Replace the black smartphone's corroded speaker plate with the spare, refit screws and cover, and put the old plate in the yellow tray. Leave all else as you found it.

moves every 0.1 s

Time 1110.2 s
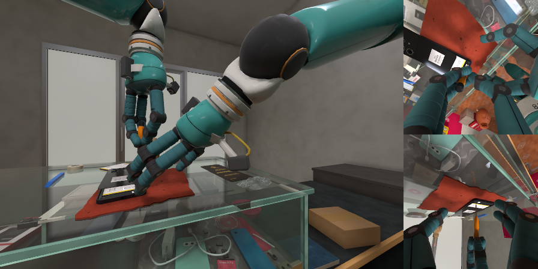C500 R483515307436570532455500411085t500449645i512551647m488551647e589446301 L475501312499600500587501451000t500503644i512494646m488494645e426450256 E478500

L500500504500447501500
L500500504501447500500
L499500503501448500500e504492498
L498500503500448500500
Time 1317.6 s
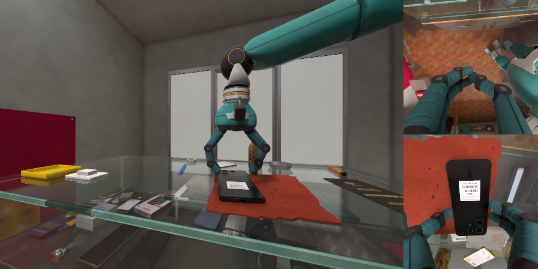C500 R518519323500600500400500508059t500461639i512537640m488537640e588442299 L421474260500600500593500463000t500504645i512496646m488496646e382444202 E478500

R501505500t500510491i500490491m500489491
Ri500495495m500495495
hold
Rt500503499i500497500m500497500
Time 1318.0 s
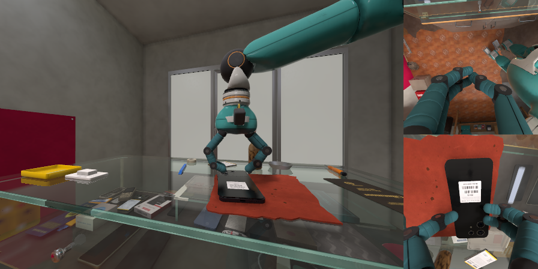C500 R518520323500600500400500509040t500471630i512528630m488528630e588442299 L421474260500600500593500463000t500504645i512496646m488496646e382444202 E478500

Rt500501501i500499500m500499500
Rt500500503i500493499m500493499
Rt500502500i500499500m500499500
hold
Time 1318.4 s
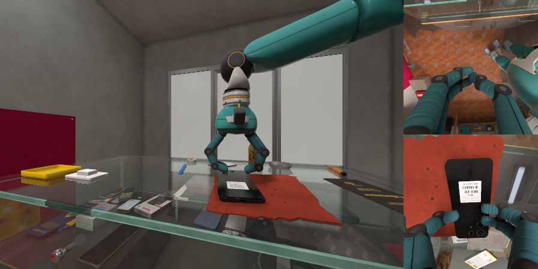C500 R518520323500600500400500509035t500473631i512524630m488524630e588442299 L421474260500600500593500463000t500504645i512496646m488496646e382444202 E478500

R500501500
R500505500
R500509500
R500510500
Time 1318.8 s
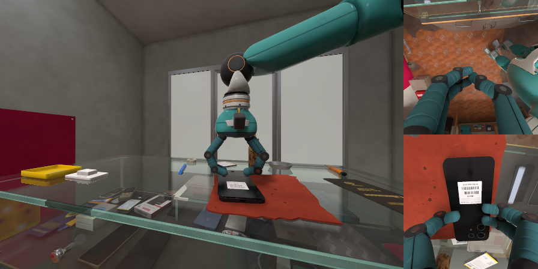C500 R518523323500600500400500509035t500474630i512526630m488526630e587443300 L421474260500600500593500463000t500504645i512496646m488496646e382444202 E478500

R500510500
R500509500e497500501
R500507500
R500506500
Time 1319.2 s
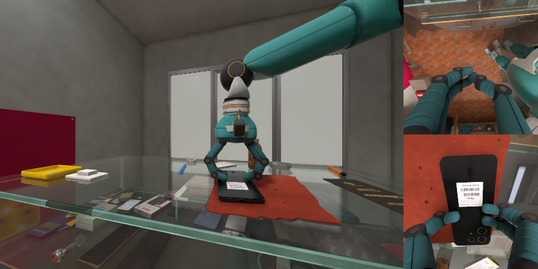C500 R518525323500600501400500509035t500473629i512526630m488525630e587443300 L421474260500600500593500463000t500504645i512496646m488496646e382444202 E478500

Ri500500501
Ri500499500m500499500
Rt500503500i500497500m500497500
Rt500505499i500496499m500496499
hold
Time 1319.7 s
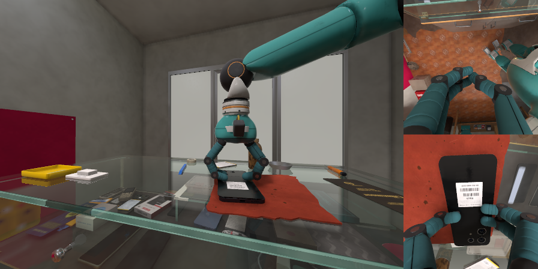C500 R518525323500600501400500509030t500476628i512523629m488523629e587443300 L421474260500600500593500463000t500504645i512496646m488496646e382444202 E478500

Rt500502500i500498500m500498500
R501506500t500500501i500500501m500500501
R501508500i500501501m500501501
R501509500t500499502
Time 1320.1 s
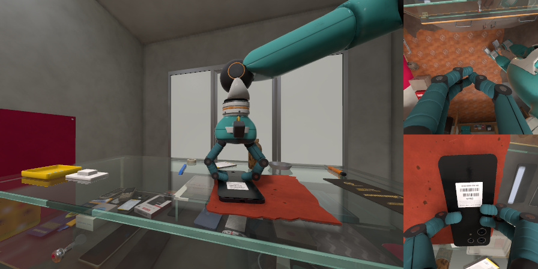C500 R518525323500600501400500509028t500477627i512522628m488522628e587444300 L421474260500600500593500463000t500504645i512496646m488496646e382444202 E478500

R501511500t500498502i500502502m500502502
R501512500
R501513500
R501513500t500498503m500503502
hold
Ri500503503
hold
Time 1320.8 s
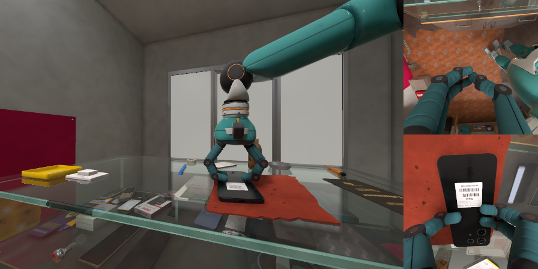C500 R518526324500600501400499509028t500476626i512522628m488522628e586444301 L421475260501600500593500463000t500504645i512496646m488496646e382444202 E478500

Rt500498503
hold
R502511500
R502505500
R501497500
R501489499
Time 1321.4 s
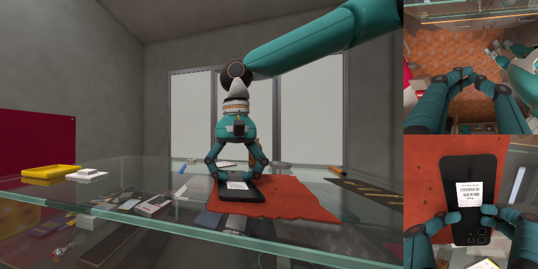C500 R518524323500600500400500509031t500475628i512524630m488524630e587443300 L421474260500600500593500463000t500504645i512496646m488496646e382444202 E478500

R500483499
R500480499t500499501i500501500m500501501
R500483500
R500490501
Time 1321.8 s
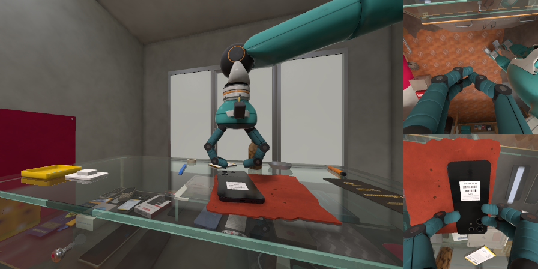C500 R518517323500600501400500509034t500474630i512525630m488525631e588441299 L421474260500600500593500463000t500504645i512496646m488496646e382444202 E478500

R500497501499500500500
hold
hold
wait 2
R500502500
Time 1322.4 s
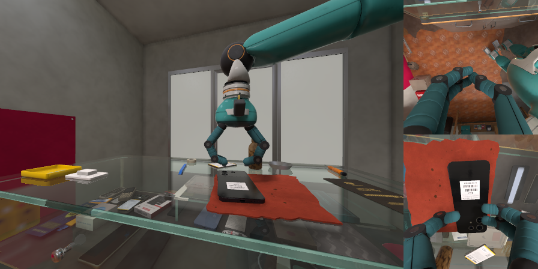C500 R518516323500600500400500509034t500474630i512525630m488525631e588441299 L421474260500600500593500463000t500504645i512496646m488496646e382444202 E478500

hold
R500502500
hold
hold
hold
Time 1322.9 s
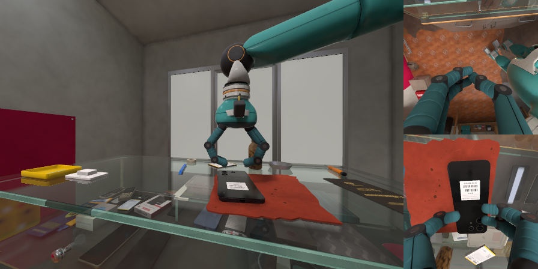C500 R518517323500600500400500509034t500474630i512525630m488525631e588441299 L421474260500600500593500463000t500504645i512496646m488496646e382444202 E478500

R499503500t500493501i500508502m500508502
R499506500500501500500t500489507i500512510m500512510
R499507501t500486512e497498500
R500506501i500507508m500508508e497498500
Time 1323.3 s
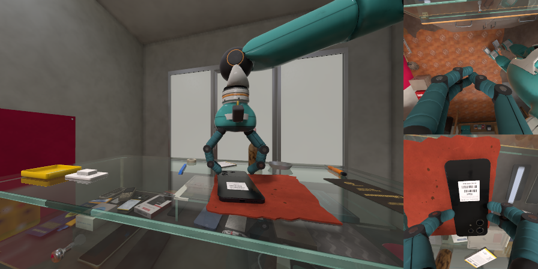C500 R518519323500600500401500510059t500461639i512537640m488537640e587441299 L421474260500600500593500463000t500504645i512496646m488496646e382444202 E478500

R500503500i500505504m500505504e500500500
Rt500499501
Rt500499500i500502501
Rt500500499
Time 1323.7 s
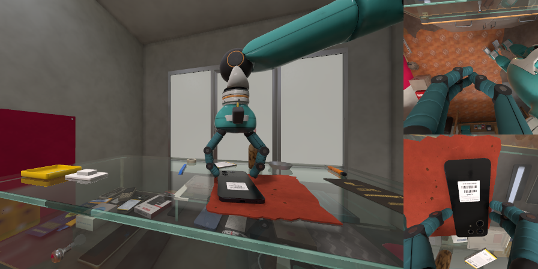C500 R518520323500600500401500510066t500458642i512541643m488541643e587441299 L421474260500600500593500463000t500504645i512496646m488496646e382444202 E478500

hold
Rt500500499
Rt500499500
hold
Rt500500501
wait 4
R500499500
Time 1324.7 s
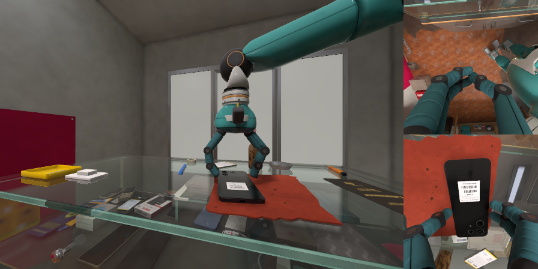C500 R518520323500600500401500510066t500458642i512541643m488541643e587441299 L421474260500600500593500463000t500504645i512496646m488496646e382444202 E478500

hold
hold
hold
R500505500
R500510500
